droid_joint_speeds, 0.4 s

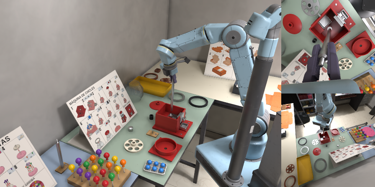R joints -39 16 -1 102 -41 85 -79, 425 217 297, 3 -31 -95, -99 -13 1, 13. Torso joints 510. Base. Camera -616 843 918, 80 -33 -50, -38 -92 0

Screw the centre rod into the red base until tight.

[0.00, 0.01, 0.00, 0.01, 0.01, -0.02, 0.01, 1.00, 0.000, 0.000, 0.000, 0.000]
